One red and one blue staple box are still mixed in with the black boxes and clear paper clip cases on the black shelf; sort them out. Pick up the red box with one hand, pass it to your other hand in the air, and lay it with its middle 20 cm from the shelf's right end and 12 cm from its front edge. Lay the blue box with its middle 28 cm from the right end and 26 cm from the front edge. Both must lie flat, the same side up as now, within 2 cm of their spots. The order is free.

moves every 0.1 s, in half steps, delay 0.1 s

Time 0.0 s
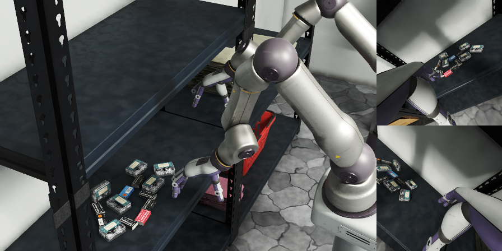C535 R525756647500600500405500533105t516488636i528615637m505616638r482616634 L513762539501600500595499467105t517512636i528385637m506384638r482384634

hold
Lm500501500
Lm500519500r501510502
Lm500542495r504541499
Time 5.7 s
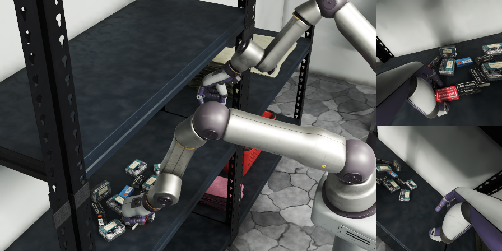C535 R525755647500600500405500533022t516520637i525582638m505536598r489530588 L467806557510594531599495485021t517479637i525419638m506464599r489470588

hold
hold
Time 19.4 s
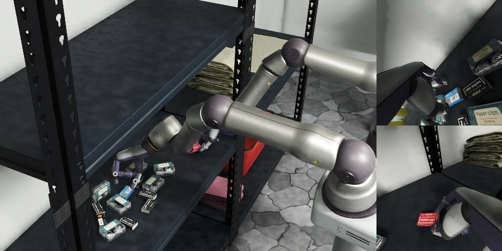C535 R515804654438574474475514596005t516530637i524571638m506532579r489528570 L451797590481591462597511479021t516479637i525419638m506464599r489470588

R500510500
R500510500
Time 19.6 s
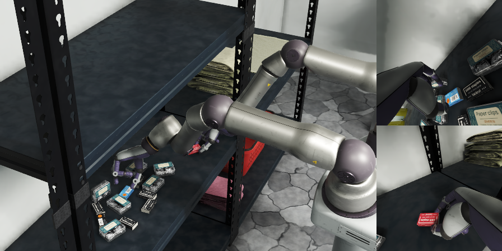C535 R515806653438574474475514596005t516530637i524571638m505532579r489528570 L451797590481591462597511479021t516479637i525419638m506464599r489470588

R500500500
hold
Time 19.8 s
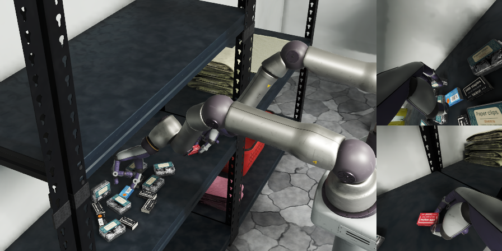C535 R515806654438574474475513596005t517530637i524571638m505532579r489528570 L451797590481591462597511479021t516479637i525419638m506464599r489470588

hold
hold
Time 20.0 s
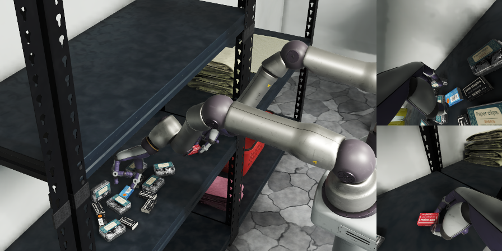C535 R515806654438574474475514596005t517530637i524571638m505532579r489528570 L451797590481591462597511479021t516479637i525419638m505464599r489470588

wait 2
Rt501513496i499489497
L502502500
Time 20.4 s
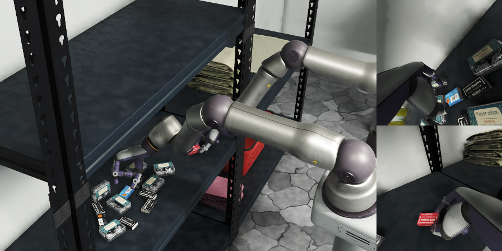C535 R515806654438574474475514596005t517530637i524571638m505532579r489528570 L451797590481591462597511479021t516479637i525419638m505464599r489470588

L504506498500502500500
L506508497
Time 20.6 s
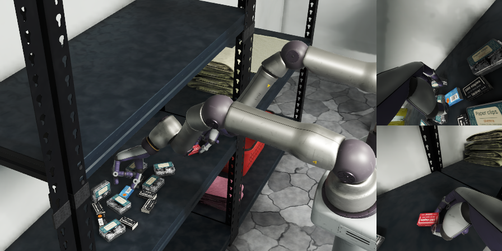C535 R515806653438574474475514596004t516531637i524571638m506532579r489528570 L452797590481591462597511479021t516479637i525419638m505464599r489470588

L504510498
L500510500
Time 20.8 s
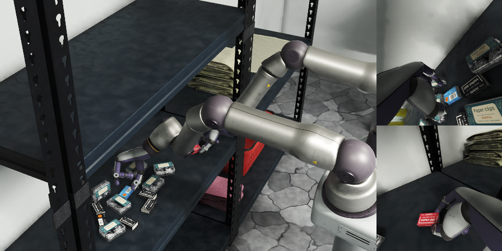C535 R515806653438574474475514596004t516531637i524571638m505532579r489528570 L452798590481591462597511478021t516479637i525419638m506464599r489470588

L500510500
L500510500
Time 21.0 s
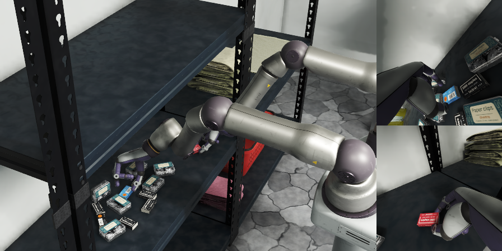C535 R515806653438574474475514596004t516531637i524572638m505532579r489528570 L452799590481591462597511479021t516479637i525419638m505464599r489470588

L500512500
L500510500
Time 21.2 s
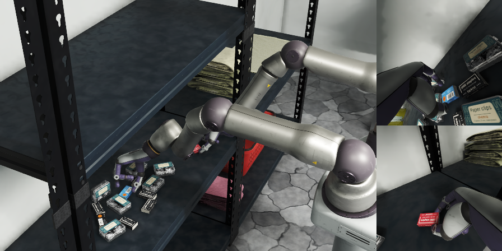C535 R515806653438574474475514596004t516531637i524572638m505532579r489528570 L452801590481591462597511479021t516479637i525419638m506464599r489470588

L500510500
L500510498
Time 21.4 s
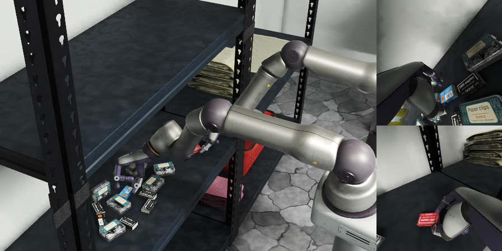C535 R515806653438574474475514596004t516531637i524572638m505532579r489528570 L452802590481591462597511478021t516479637i525419638m505464599r489470588

L500510500
L500510500
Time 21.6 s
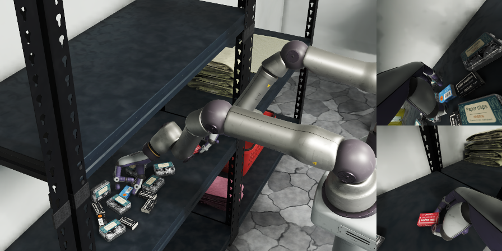C535 R515806653438574474475514596004t516531637i524572638m505532579r489528570 L452803590481591462597511478021t516479637i525419638m506464599r489470588

L500512500
L500512500
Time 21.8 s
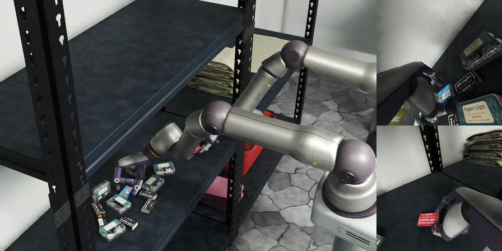C535 R515806653438574474475514596004t516531637i524572638m506532579r489528570 L452804590481591462597511478021t516479637i525419638m505464599r489470588

L500510500
L500500500t501500500
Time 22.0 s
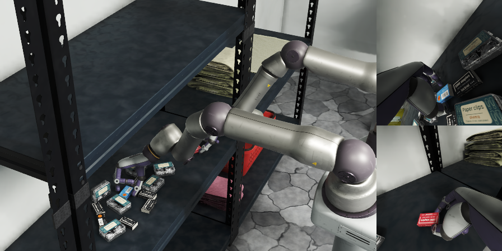C535 R515806654438574474475514596004t516531637i524572638m505532579r489528570 L452805590481591462597511478021t515479637i525419638m505464599r489470588

hold
R500500500 Lt502500500
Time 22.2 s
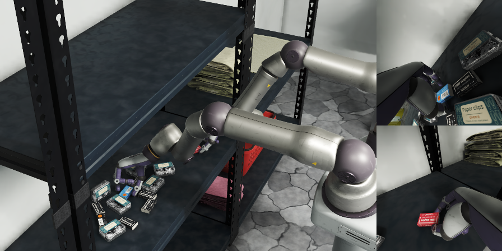C535 R515806653438574474475514596004t516531637i524572638m505532579r489528570 L452805590481591462597511479021t516479637i525419638m506464599r489470588

L500500498t501500500
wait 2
Rt501508499i499492498 Lt500496500i500504500
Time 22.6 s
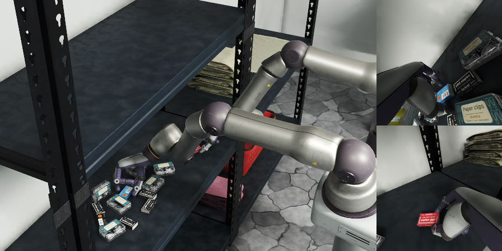C535 R515806654438574474475514596004t516531637i524572638m505532579r489528570 L452804590481591462597511478021t517479637i525419638m506464599r489470588

Rt500502500i500498500 Lt500495500i500505500
Rt500499500i500501500 Li500505500
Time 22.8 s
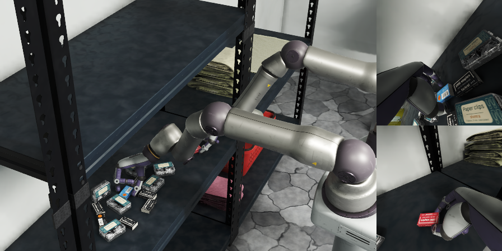C535 R515806654438574474475514596005t516530637i524572638m506532579r489528570 L452805590481591462597511479018t517477637i525421638m506464599r489470588

Rt500499500i500501500 Lt500496500i500505500
Rt500498500i500502500 Lt500496500i500505500
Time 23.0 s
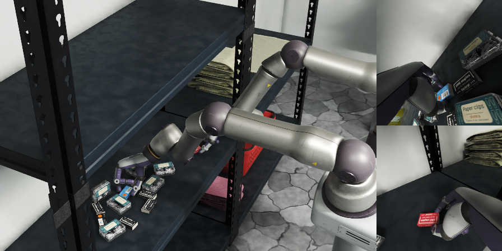C535 R515806654438574474475514596007t516529637i524573639m506532579r489528570 L452805590481591462597511478014t517474637i525424638m506464599r489470588

Rt500498500i500502500 Lt500496500i500505500
Rt501493499i501507499m500501505r500500505 Lt500496500i500505500
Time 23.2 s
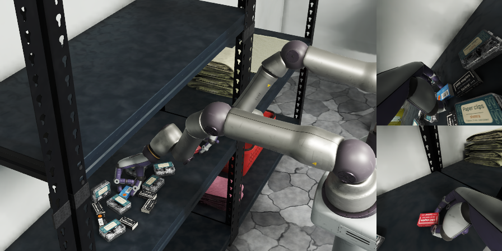C535 R515806654438574474475513596008t515528637i524574639m506532579r489528570 L452805590481591462597511478010t517472637i524427638m505464599r489470588

Ri501509499m500502510r500501510 Lt500499500i500502500
Rt501495500i501509500m500502510r500501512 Lt500496499i499505498m500501498r500500498
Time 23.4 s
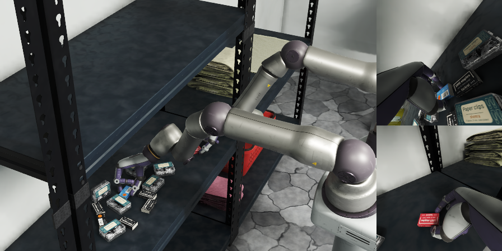C535 R515806653438574474475513596014t516524637i525578638m505532582r489528573 L452805590481591462597511478008t517471637i524429639m506464599r489470588

Rm500503510r500502510 Lt501491498i500509497m500502495r500501495
R500498500i500503500m500503509r500502508 L500498500t501490498i499510497m500502495
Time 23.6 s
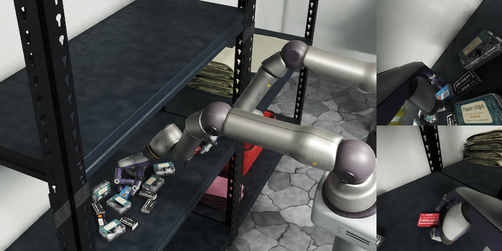C535 R515806654438574474475513596020t516521637i525582638m506534589r489529581 L452805590481591462597511478008t516471637i524429638m505464597r489470587

R502490500m500502508 L500488500t501489497i499510497m500502495r500501495
R504478500i500499500 L500474500m500502495r500501495
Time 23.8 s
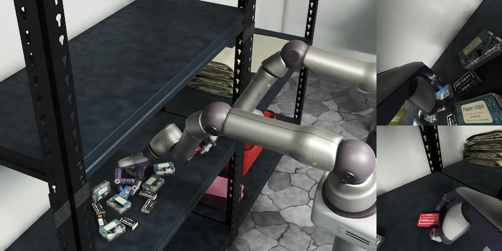C535 R516806653438574474475513596022t517521637i525584638m506536595r489530586 L452804590481591462597511478006t516471637i524430638m506466594r489471583

R508464501i500497500 L500460504500502500500m500502495r500501495
R516456498500498498500i500497500r500500501 L501452512500504500500t502490498i499510497m500502495r500501495
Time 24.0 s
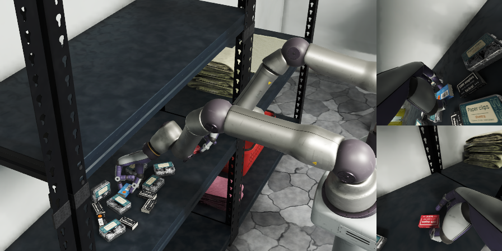C535 R516803653438574474475513596022t517521637i525584638m506536598r489530587 L452801590481591462597511478005t516470636i524430638m505467591r489471580

R529452491497498494500i500498500 L503452530500508498500m500501495r500501495
R545456483497496490500 L507462548500514498500m500501495r500501495
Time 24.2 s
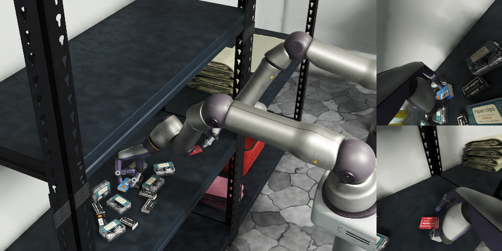C535 R518797653439575473475514596021t517521637i525582638m506536598r489530588 L452795592480591463596511476004t516470636i524430638m506468587r489472577

R560466478497494488500 L511480569500522498500m500501495r500500495
R572474473495492486500 L513494587500528498500
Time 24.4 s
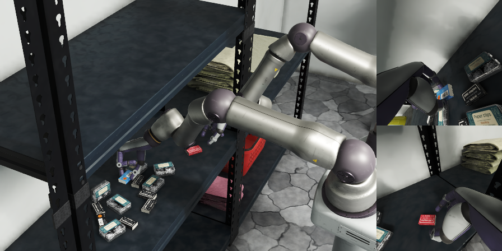C535 R524793651442576471474516595021t517521637i525581638m506536598r489530588 L453792598479591464595511470004t516470636i524430638m505469584r489473574

R579478470495492486500 L518502595500530498500t503490498m500500497r500500498
R579480470495494486500 L524504598502532500500
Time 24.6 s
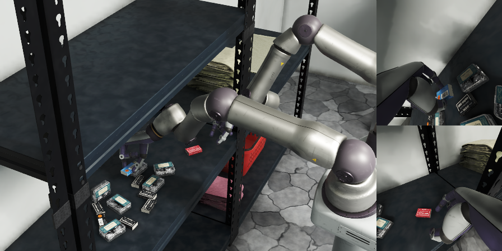C535 R533790648447579468472519594021t517521637i525581638m505536598r489530588 L455791608476591466591509460004t516470636i524430638m505469582r489472571

R572482473495494486500 L528504600502532500500m500499498r500500499
R560486478495494488500 L530504599500532500500
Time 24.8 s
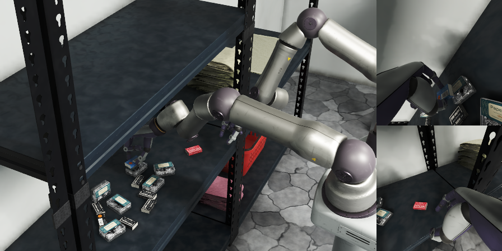C535 R541788644451580466472522593021t517521637i525581638m506536598r489530588 L458792619472591470585509449004t516470637i524430638m506469581r489472571

R541492484497496492500 L532502597500534502500
R523494492 L533504591502532504500
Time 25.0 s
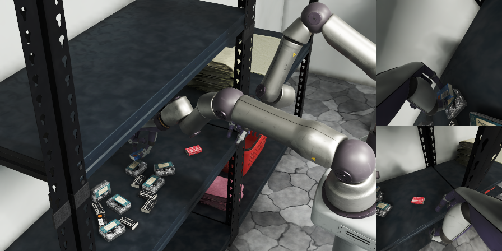C535 R547786642455582464471525592021t517521637i525581638m505536598r489530588 L461792630469591473579509439004t516470637i524430638m505469580r489472570

R512496497500498498500 L532510581502528502500
L529518563500524502500
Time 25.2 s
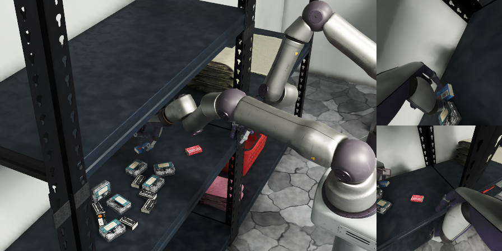C535 R550786641456582464470525592021t517521637i525581638m505536598r489530588 L465793640465591478571510430004t516470637i524430638m506468579r489472570

L518526542500516502500
L511530525502510502500
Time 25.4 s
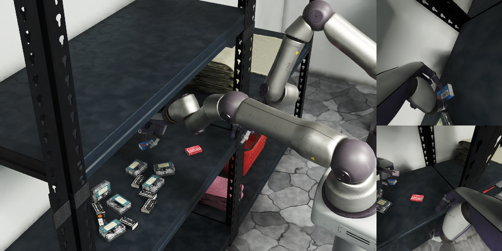C535 R550786641456582463470525592021t517521637i525581638m506536598r489530588 L468795646462590480565511424004t516470637i524430638m506468579r489472570

L505526512
L500518502
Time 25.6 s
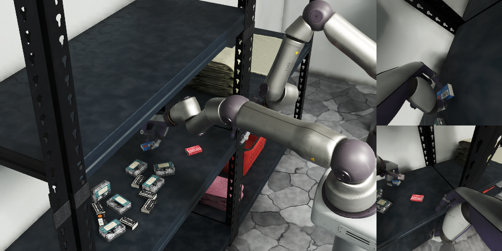C535 R550786641457582463470525592021t517521637i525581638m505536598r489530588 L469798648461590482562511423004t516470637i524430638m506468579r489472570

hold
hold
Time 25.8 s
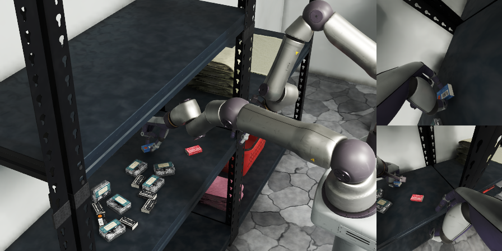C535 R550786641457582463470525592021t517521637i525581638m506536598r489530588 L469800648461590482562512423004t516470637i524430638m505468579r489472570

hold
L500500500
hold
L500504496
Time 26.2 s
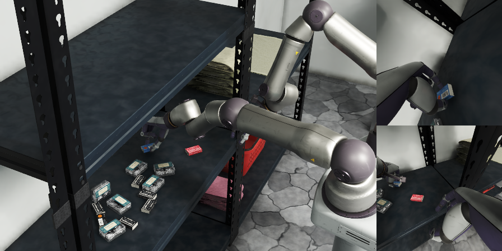C535 R550786641457582463470525592021t517521637i525581638m506536598r489530588 L469800648461590482562512423004t516470637i524430638m506468579r489472570

L499506494
L499508494
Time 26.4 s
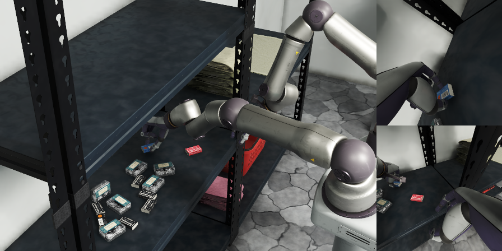C535 R550786641457582463470525592021t517521637i525581638m506536598r489530588 L469800648461590482562512423004t516470637i524430638m505468579r489472570

L502510498
L502512498
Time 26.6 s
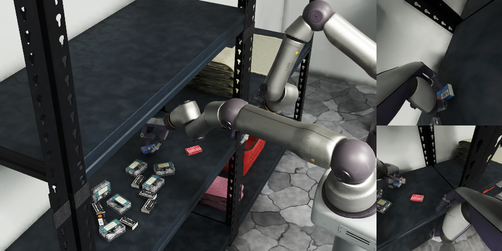C535 R550786641457582463470525592021t517521637i525581638m505536598r489530588 L469801648461590482562512423004t516470637i524430638m505468579r489472570

L500510500
L500510500
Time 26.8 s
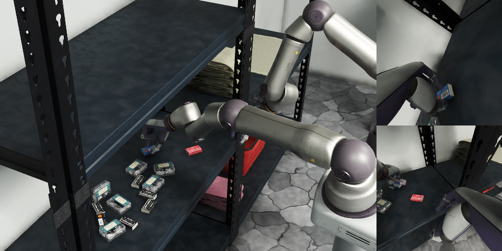C535 R550786641457582463470525592021t517521637i525581638m505536598r489530588 L469802647461590482562512423004t516470637i524430638m505468579r489472570

L500510500
L500510500
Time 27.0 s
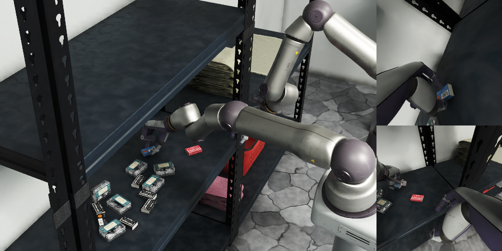C535 R550786641457582463470525592021t517521637i525581638m506536598r489530588 L469804647461590482562512423004t516470637i524430638m505468579r489472570

L500510500
L500510500
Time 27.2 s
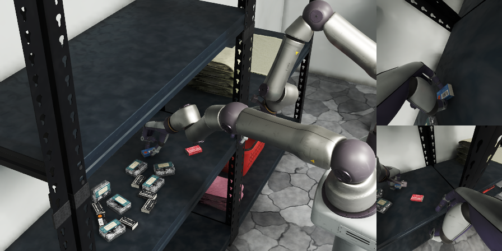C535 R550786641457582463470525592021t517521637i525581638m505536598r489530588 L469804647461590482562512423004t516470637i524430638m505468579r489472570

L500500500
hold
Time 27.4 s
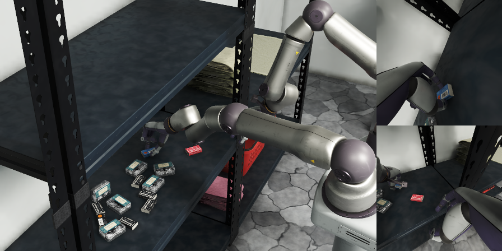C535 R550786641457582463470525592021t517521637i525581638m506536598r489530588 L469805647461590483562512423004t516470636i524430638m505468579r489472570

hold
hold
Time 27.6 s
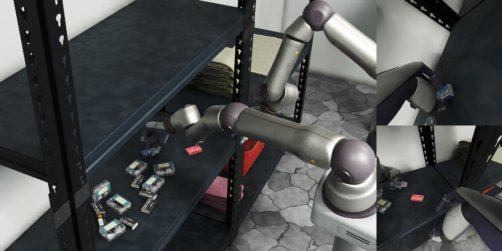C535 R550786641457582463470525592021t517521637i525581638m505536598r489530588 L469805647461591482562512423004t516470637i524430638m505468579r489472570

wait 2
Lt501493498i499507498m500500499
Lt500498500i500502500m500500499
Lt500501500i500499500m500500501
Lt500501500i500499500m500500501
Lt500502500i500498500
Lt500502500i500498500
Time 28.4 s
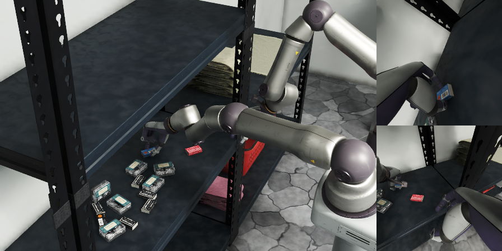C535 R550786641457582463470525592021t517521637i525581638m506536598r489530588 L469805647461590482562512423008t516472637i524428638m505468580r489472570

Lt501507500i501493500m500499505r500500505
Lt501509500i501492500m500498510r500499510
Lt501508500m500497510r500499510
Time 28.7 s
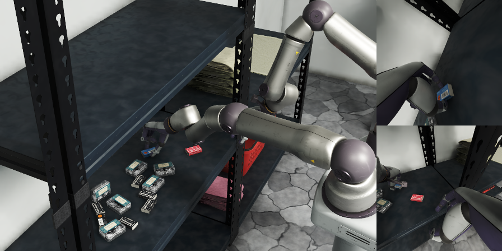C535 R550786641457582463470525592021t517521637i525581638m506536598r489530588 L469805647461590482562512423011t516474637i525425638m505468581r489472571

Lt501506500m500497510r500498510
L500498500m500498509r500498508
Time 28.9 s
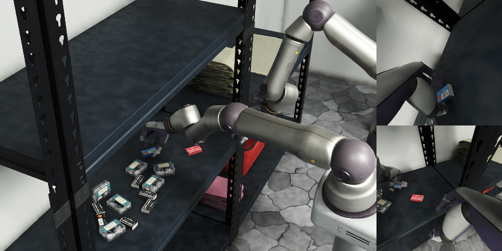C535 R550786641457582463470525592021t517521637i525581638m505536598r489530588 L469805647461590482562512423018t516479636i525420638m505467587r489472578

L500490500t502503500m500498507
L502478502r500499503
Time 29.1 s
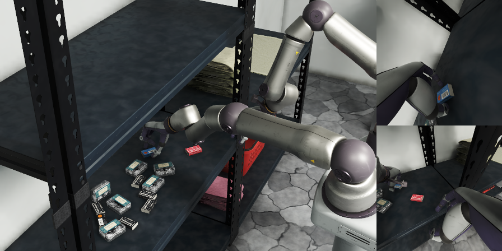C535 R550786641457582463470525592021t517521637i525581638m505536598r489530588 L469805647461591482562512423023t516482636i525419638m505465595r489470585

L508462503t500497500
L516450500498500498500t499496500
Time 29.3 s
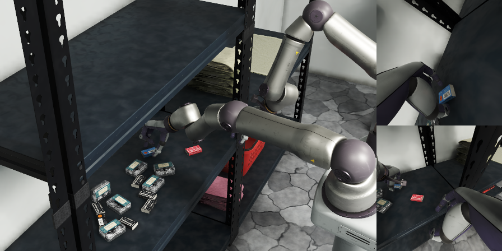C535 R550786641457582463470525592021t517521637i525581638m506536598r489530588 L469802648461590482562512423025t517483636i525419638m505464598r489470587

L530442495495502494500
L543448490495502492500
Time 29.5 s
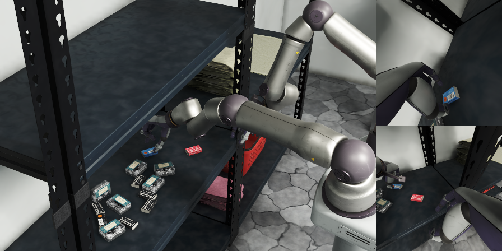C535 R550786641457582463470525592021t517521637i525581638m505536598r489530588 L471797648461590482562511423022t517481636i525419638m505464598r489469588

L553458485495502490500
L552470481493502491500
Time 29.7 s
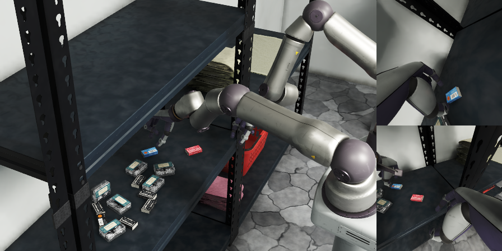C535 R550786641457582463470525592021t517521637i525581638m506536598r489530588 L475791647463591481562508422021t516479636i525419638m506464598r489469588

L541480484495500492500
L525490487497500494500
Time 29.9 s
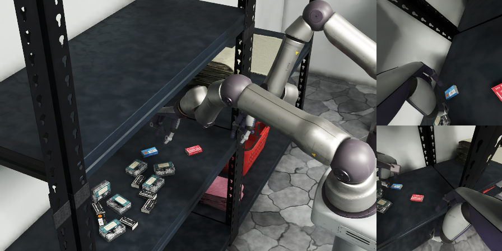C535 R550786641457582463470525592021t517521637i525581638m505536598r489530588 L481787644466592479561505421021t516479636i525419638m506464598r489469588

L511496493498500498500
hold
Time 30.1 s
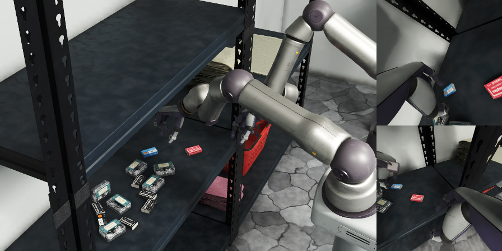C535 R550786641457582463470525592021t517521637i525581638m505536598r489530588 L484786643468592478561503421021t516479636i525419638m505464598r489469588

hold
hold
